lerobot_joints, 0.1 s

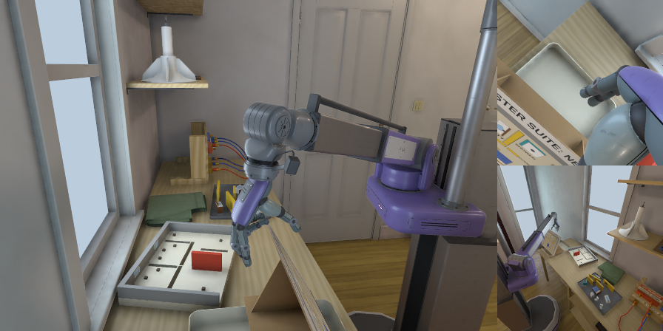R joints -50 104 299 -2 -98 30, 523 599 1148, -49 -16 -86, 80 31 -51, 93, tips 15 -9 122, 23 104 119, 6 104 123, -9 33 84, -20 34 76. Torso joints 692. Base. Camera 522 1126 1471, 8 -95 -30, -100 -9 1
{"j1.pos": -50.0, "j2.pos": 103.8, "j3.pos": 299.5, "j4.pos": -1.9, "j5.pos": -97.8, "j6.pos": 29.7, "grip.pos": 100, "thumb_x.pos": 14.7, "thumb_y.pos": -9.3, "thumb_z.pos": 122.4, "index_x.pos": 23.4, "index_y.pos": 103.8, "index_z.pos": 119.0, "middle_x.pos": 6.0, "middle_y.pos": 104.4, "middle_z.pos": 123.2, "ring_x.pos": -9.1, "ring_y.pos": 33.3, "ring_z.pos": 84.3, "little_x.pos": -19.5, "little_y.pos": 33.6, "little_z.pos": 75.8, "t1.pos": 692.2, "forward.pos": 0.0, "left.pos": 0.0, "turn_left.pos": 0.0}

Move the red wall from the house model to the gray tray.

{"j1.pos": -49.7, "j2.pos": 103.7, "j3.pos": 298.8, "j4.pos": -1.8, "j5.pos": -97.8, "j6.pos": 28.9, "grip.pos": 100, "thumb_x.pos": 14.7, "thumb_y.pos": -9.6, "thumb_z.pos": 122.3, "index_x.pos": 23.5, "index_y.pos": 104.0, "index_z.pos": 119.3, "middle_x.pos": 6.1, "middle_y.pos": 105.0, "middle_z.pos": 123.1, "ring_x.pos": -9.1, "ring_y.pos": 31.9, "ring_z.pos": 79.9, "little_x.pos": -18.1, "little_y.pos": 32.7, "little_z.pos": 71.7, "t1.pos": 692.2, "forward.pos": -0.1, "left.pos": 0.0, "turn_left.pos": 0.0}
